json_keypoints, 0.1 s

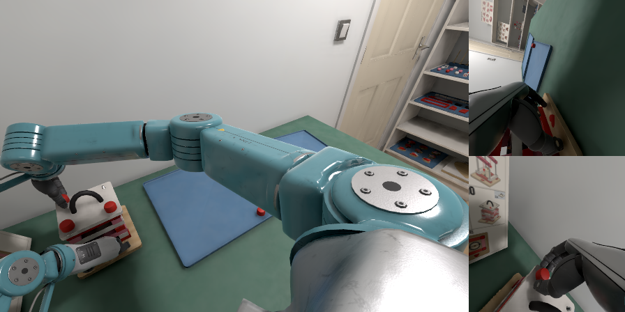R 676 -177 146, -1 -1 -100, 96 -27 -1, 27, tips 16 26 125, 24 67 125, 7 68 125. L 540 -167 23, 46 -22 -86, 40 92 -2, 46, tips 10 -5 123, 13 -89 125, 6 -43 73. Base. Head -59 37. Camera 118 -74 560, 41 -68 -60, -86 -52 0
{"right": {"points": [677.3, -176.5, 265.5, 653.9, -171.1, 145.7, 698.7, -183.6, 145.4], "thumb": [15.7, 25.9, 124.6], "index": [23.6, 67.1, 125.3], "middle": [6.7, 67.7, 125.3]}, "left": {"points": [484.6, -140.8, 126.2, 553.3, -136.8, 22.5, 526.8, -197.4, 23.7], "thumb": [9.9, -5.0, 123.5], "index": [12.7, -89.0, 125.4], "middle": [6.4, -43.3, 72.9]}, "base": [0.0, 0.0, 0.000], "head": [-1.028, 0.649]}

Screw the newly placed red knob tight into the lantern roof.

{"right": {"points": [677.9, -178.4, 264.6, 653.4, -183.3, 144.8, 700.5, -173.6, 144.4], "thumb": [15.7, 25.5, 124.6], "index": [23.6, 67.8, 125.3], "middle": [6.6, 68.0, 125.3]}, "left": {"points": [484.6, -139.8, 117.4, 552.1, -134.5, 13.1, 526.0, -194.5, 13.6], "thumb": [15.5, -5.2, 124.0], "index": [15.4, -87.5, 125.6], "middle": [6.4, -43.4, 72.4]}, "base": [-0.1, -0.1, 0.000], "head": [-1.025, 0.649]}
